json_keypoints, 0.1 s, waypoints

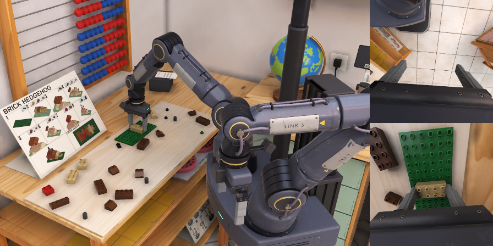R 320 -648 34, 0 -1 -100, 71 -70 0, 62. L 241 270 337, 0 0 -100, 0 100 0, 110. Base. Camera 564 1016 1021, -23 -83 -50, -97 26 1
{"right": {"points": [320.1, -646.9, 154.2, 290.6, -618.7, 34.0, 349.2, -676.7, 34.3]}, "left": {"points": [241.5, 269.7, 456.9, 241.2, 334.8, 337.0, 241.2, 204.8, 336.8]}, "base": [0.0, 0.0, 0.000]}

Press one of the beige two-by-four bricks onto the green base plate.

{"right": {"points": [318.9, -647.9, 154.1, 286.5, -615.5, 33.9, 352.3, -680.4, 34.3]}, "left": {"points": [241.1, 269.9, 457.0, 240.9, 335.0, 337.0, 240.9, 205.0, 337.0]}, "base": [0.3, -0.3, 0.001]}
